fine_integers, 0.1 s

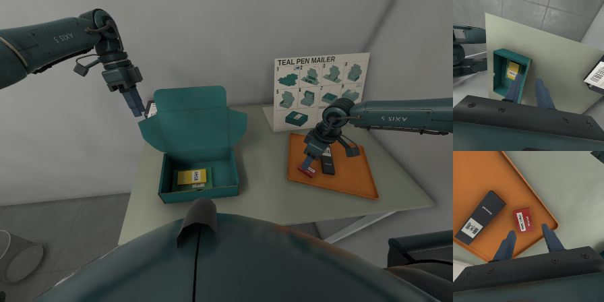R 430 -343 65, -1 0 -100, -63 77 1, 54. L 567 205 231, -29 -14 -95, 96 3 -29, 30. Base. Head -7 50. Camera 106 -10 549, 64 -8 -76, -12 -99 0
42973,-34333,6491,10547,-29487,-87,5375,56661,20462,23108,-20624,-21688,4592,2954,0,0,0,-1198,8694

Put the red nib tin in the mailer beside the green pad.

42974,-35135,5991,10211,-29617,-30,5375,56642,20501,22994,-20624,-21675,4593,2954,-4,-2,0,-1203,8687
